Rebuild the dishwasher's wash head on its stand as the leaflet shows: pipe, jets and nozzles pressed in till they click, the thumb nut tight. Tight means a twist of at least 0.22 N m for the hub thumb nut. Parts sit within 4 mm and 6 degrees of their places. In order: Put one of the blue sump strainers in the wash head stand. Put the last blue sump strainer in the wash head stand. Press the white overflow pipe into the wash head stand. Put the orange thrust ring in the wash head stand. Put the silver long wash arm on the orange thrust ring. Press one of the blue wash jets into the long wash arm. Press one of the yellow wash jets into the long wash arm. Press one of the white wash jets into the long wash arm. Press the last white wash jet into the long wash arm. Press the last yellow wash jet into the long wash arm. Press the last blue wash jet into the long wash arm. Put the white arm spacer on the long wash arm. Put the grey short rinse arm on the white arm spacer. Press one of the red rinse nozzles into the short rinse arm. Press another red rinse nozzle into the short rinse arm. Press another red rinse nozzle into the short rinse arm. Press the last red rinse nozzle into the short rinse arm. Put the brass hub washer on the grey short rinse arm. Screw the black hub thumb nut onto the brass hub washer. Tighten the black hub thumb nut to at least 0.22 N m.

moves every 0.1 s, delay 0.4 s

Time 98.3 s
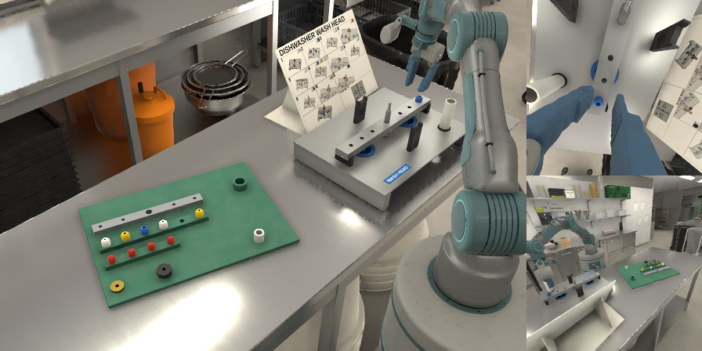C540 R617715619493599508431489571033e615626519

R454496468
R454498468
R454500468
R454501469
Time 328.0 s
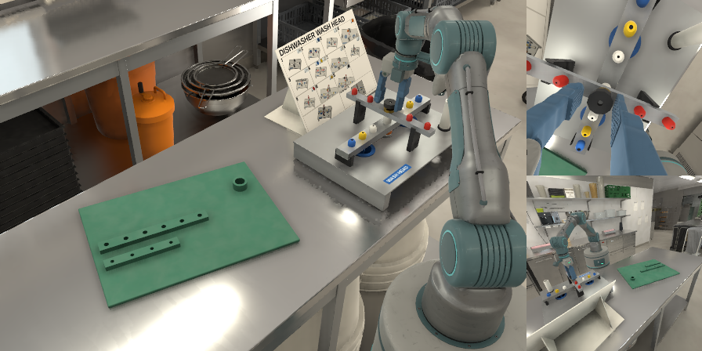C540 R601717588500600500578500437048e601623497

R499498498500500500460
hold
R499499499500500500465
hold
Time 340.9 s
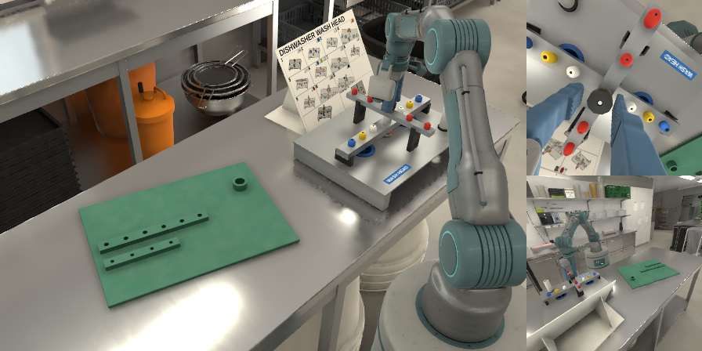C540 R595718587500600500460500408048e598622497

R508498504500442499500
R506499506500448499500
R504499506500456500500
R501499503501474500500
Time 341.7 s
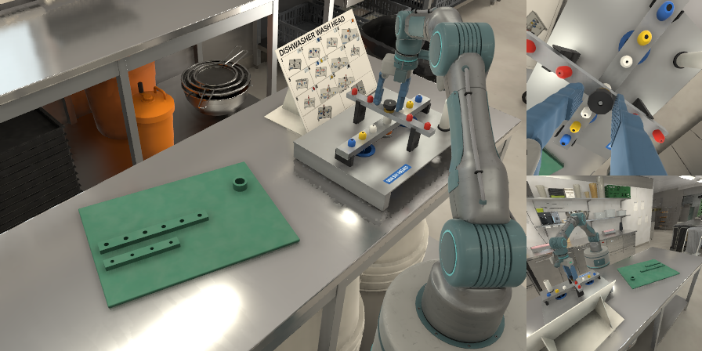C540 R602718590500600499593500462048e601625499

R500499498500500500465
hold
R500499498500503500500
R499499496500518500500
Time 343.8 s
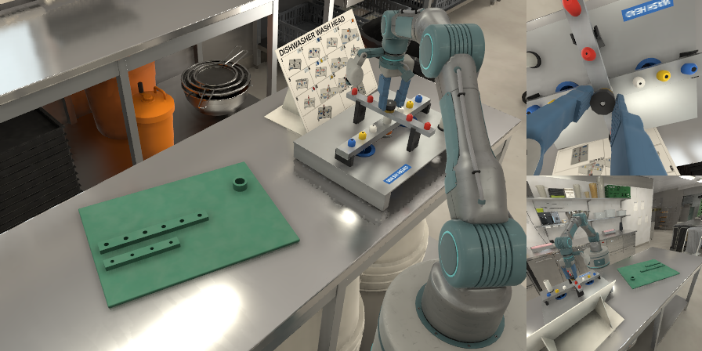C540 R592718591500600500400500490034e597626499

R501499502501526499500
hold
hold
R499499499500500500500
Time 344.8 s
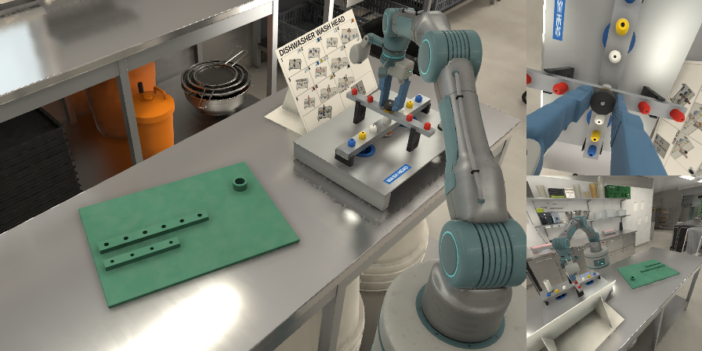C540 R594718595500600500433500575034e597630502

R501498500500517499500
hold
R499498499501502500500
hold
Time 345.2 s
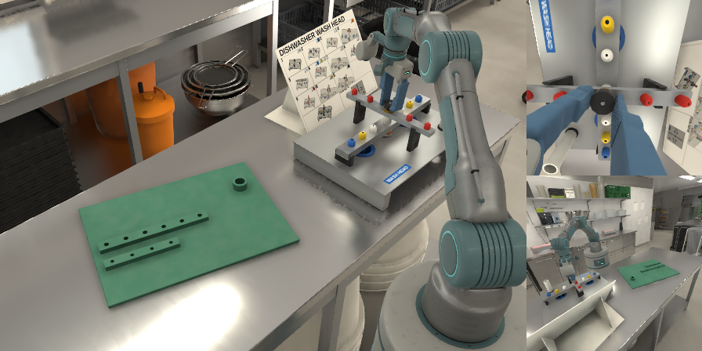C540 R595718595499600500455500590034e598631503

hold
R501498500500512500500
R503498500500523500500
R504499500500529500500
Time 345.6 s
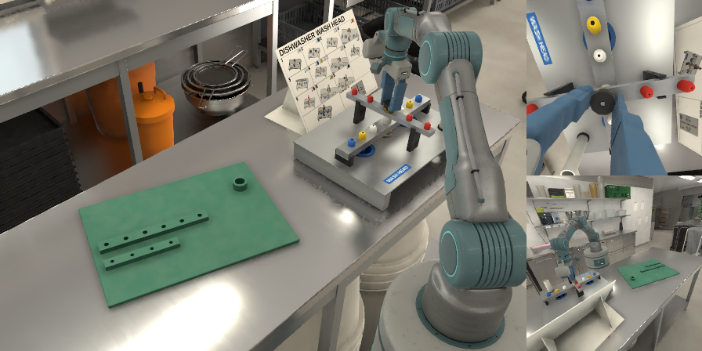C540 R595718596500600500469500595034e598631503

R503499499500527500500
R502499499500518499500
hold
hold
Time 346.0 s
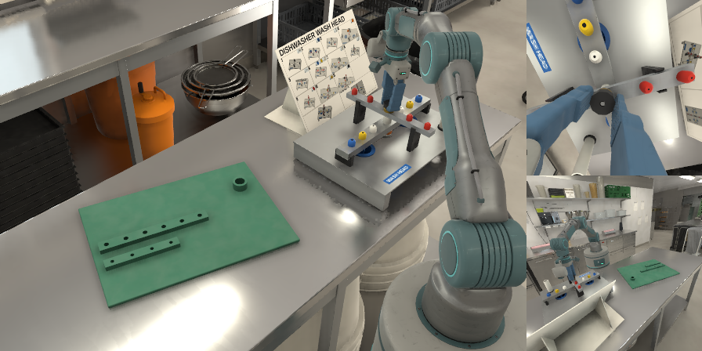C540 R596718596500600500480500598034e598632503

R500498499501501500500
hold
hold
R501498499501512500500
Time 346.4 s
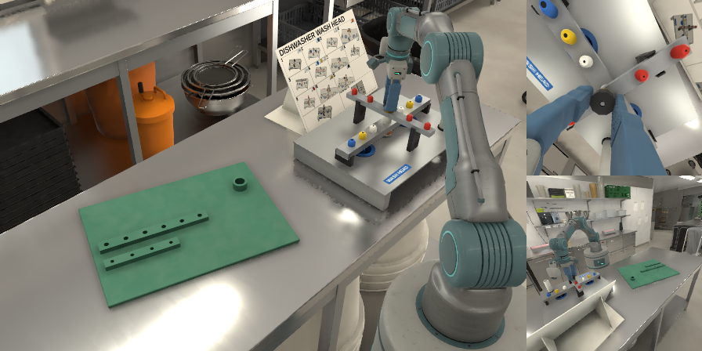C540 R597718596500600499510501599035e599632503

R503498498501524500500
R504498498500530500500
R504498497500528500500
R503499496500518499500
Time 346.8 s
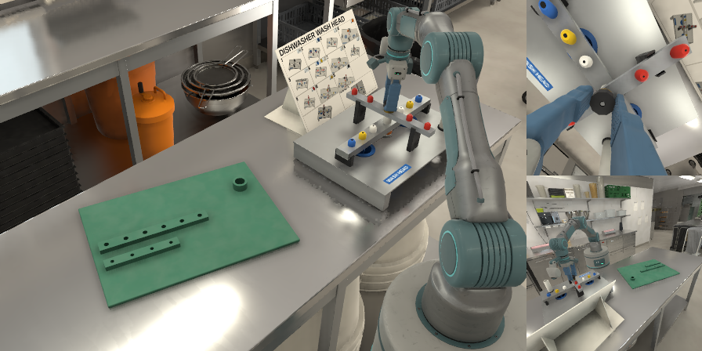C540 R597718596500600500511500599034e599632503

hold
hold
hold
R501499497500512500500
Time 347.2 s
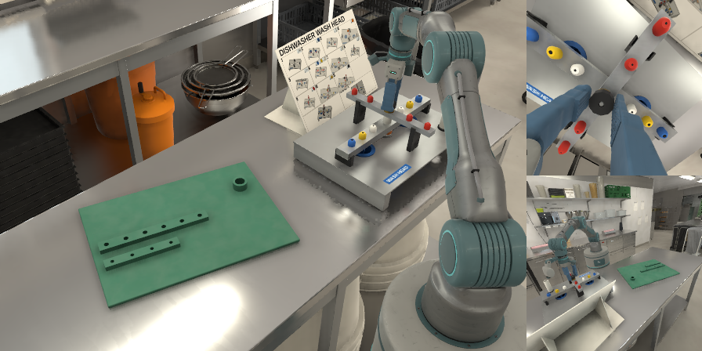C540 R599718596499600500545500589037e600631503

R502499496500524500500
R503499494500529500500
R503498494500526500500
R502498496500516500500
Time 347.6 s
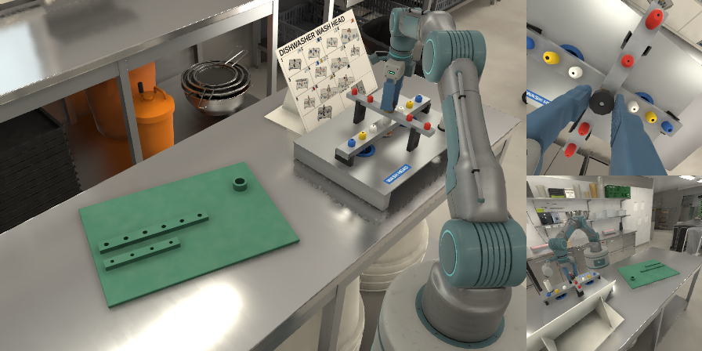C540 R599718596500600500550500586037e600631502

R500498498500506500500
hold
hold
R500498499500500500514
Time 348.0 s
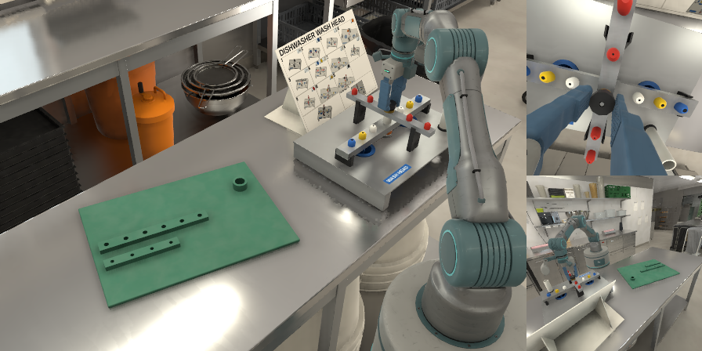C540 R600718594500600500578500562035e600629502

hold
hold
hold
hold
hold
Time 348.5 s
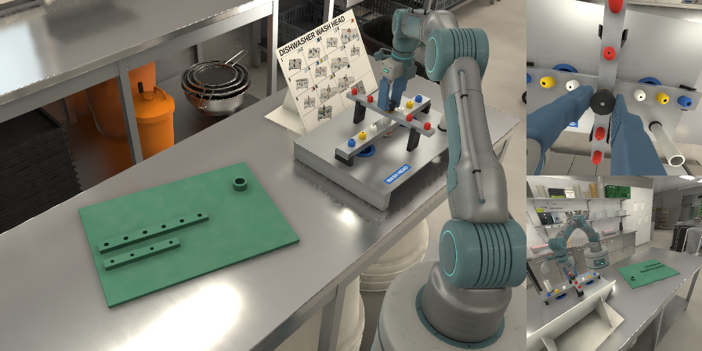C540 R600718594500600500581500558034e601629502

R499498498500497500500
R498498501500483500500
R497499504500466500500
R494499505500453500500
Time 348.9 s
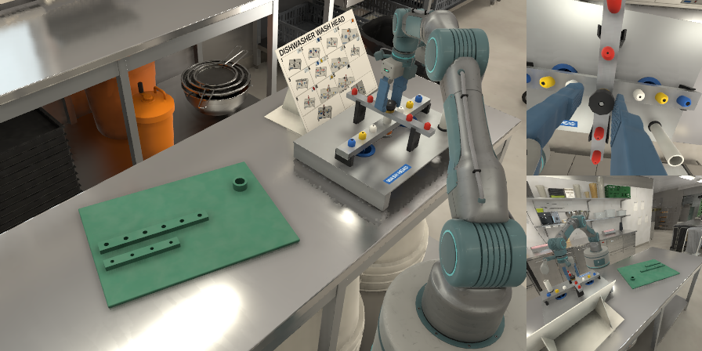C540 R600718594500600500581500558048e601629502

R491499504500447500500
R489498501500444500500
R489498498500444500500
R490498496500444501500
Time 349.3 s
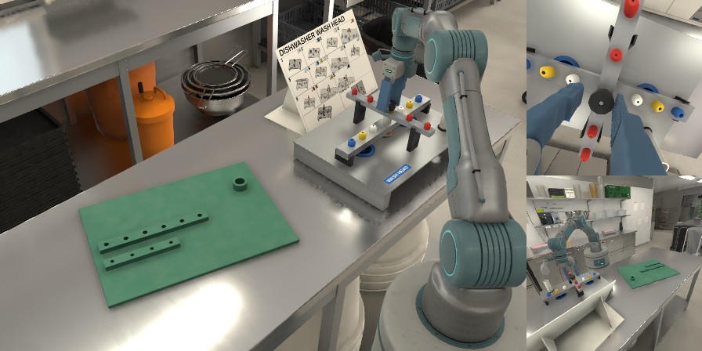C540 R600718596500600500564500577048e600631503

R491498494500445501500
R492499493500450501500
R493498493500458500500
R497498494500475500500
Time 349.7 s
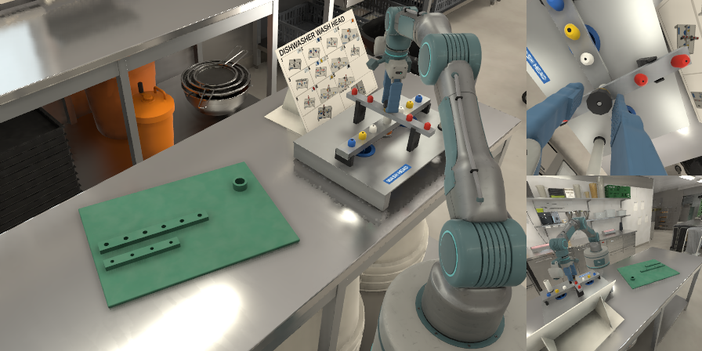C540 R596718597501600500488500599048e598633504

R501499495500491500460
R502499497500499501460
R501498498500501501460
R500498498500501500463
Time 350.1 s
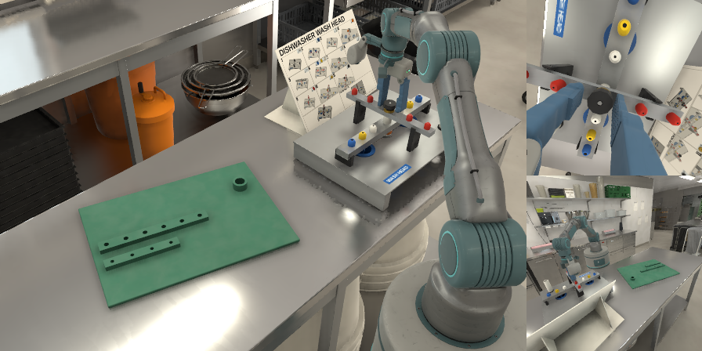C540 R593718595500600500424500566048e597630502

R500498499500502500500
R501498500500512500500
R502498501500523499500
R503498501501528499500
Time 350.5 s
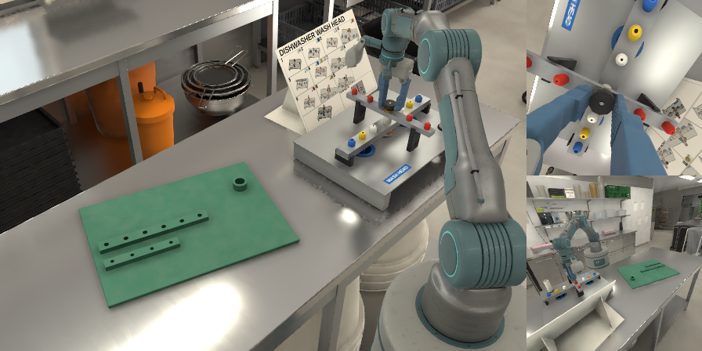C540 R593718594500600500419500559037e597630502

R503498501501526499500
R501498500500516500500
hold
hold
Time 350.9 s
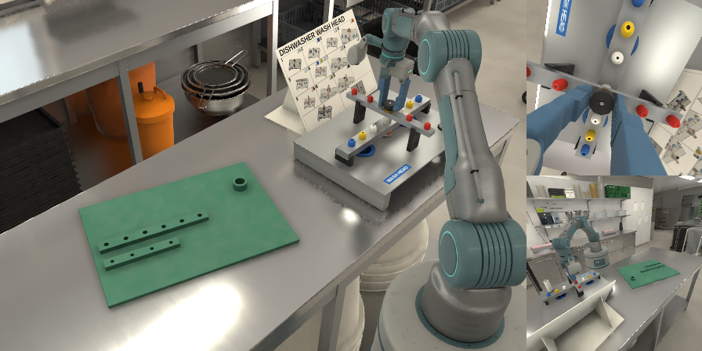C540 R593718595500600500430500572036e597630502

R499499499500501499514
R499499499500501499513
hold
R500498498
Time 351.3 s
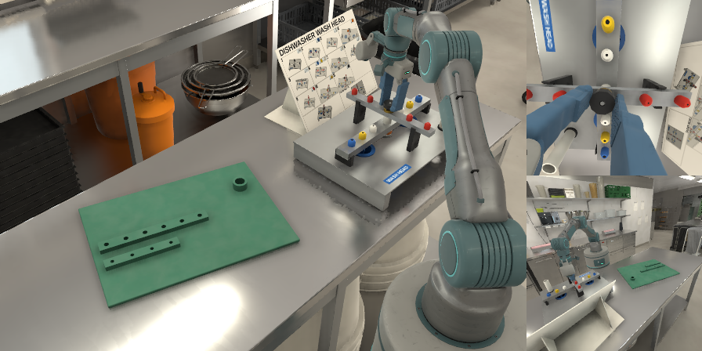C540 R595718595499600500450500587036e598631503

R500496498
R499488499
R499479499500499500500
R502467496500495500500
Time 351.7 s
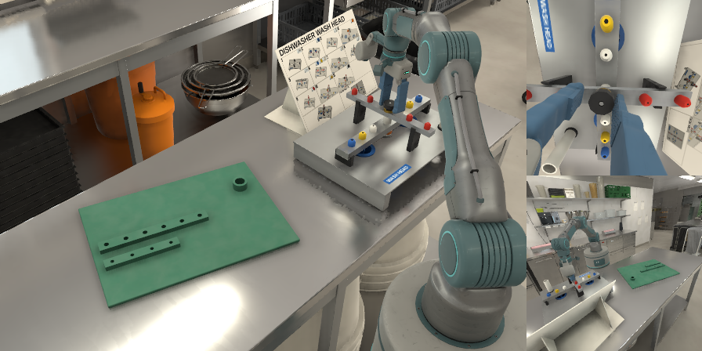C540 R594718596500600500451500587048e598631503

R506460491500490500500
R510459487500486500500
R512465484500483500512
R513472484500481500500
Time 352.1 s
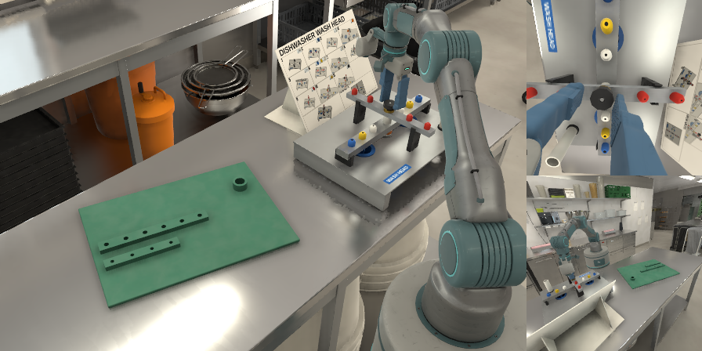C540 R594714596500600500450500587048e598630502

R513476484500481500500
R513480485500481500500
R513483485499481500500
R512490486499484500500
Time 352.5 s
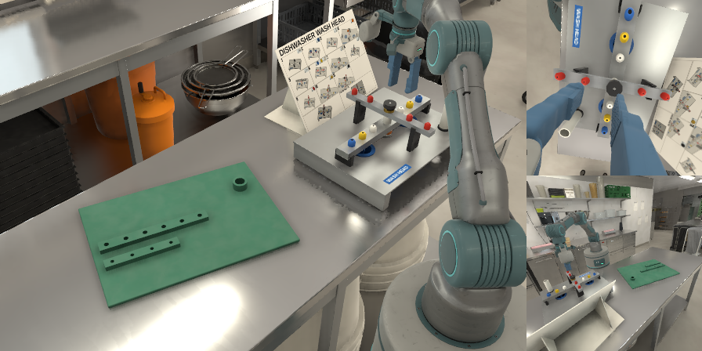C540 R597699592500600500437500578048e600622497

R509496488500487500500
R505499492500492500500
hold
hold
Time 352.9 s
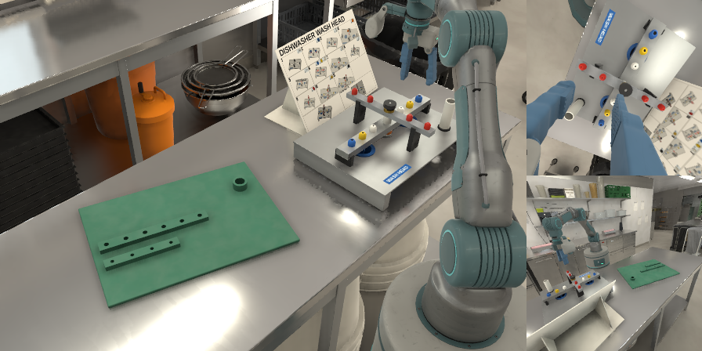C540 R604690586500600500416500554060e602615491

hold
R499498498
hold
hold
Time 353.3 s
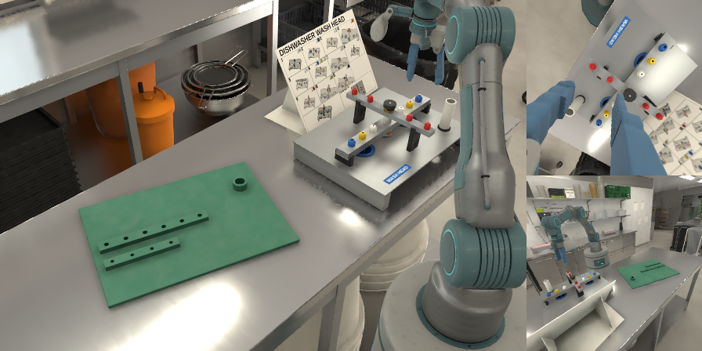C540 R607689583500600500409500542060e603612488

hold
hold
hold
hold
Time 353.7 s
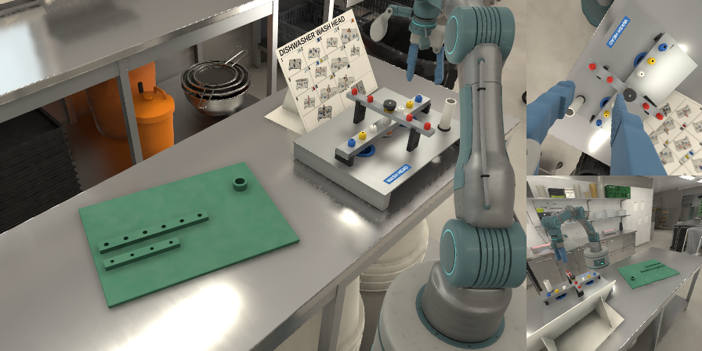C540 R607689583500600500410500543060e603612488

hold
hold
hold
hold
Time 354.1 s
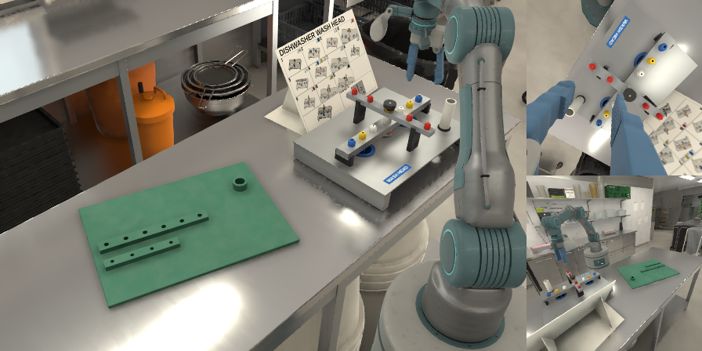C540 R607689583500600500410500543060e603612488

done
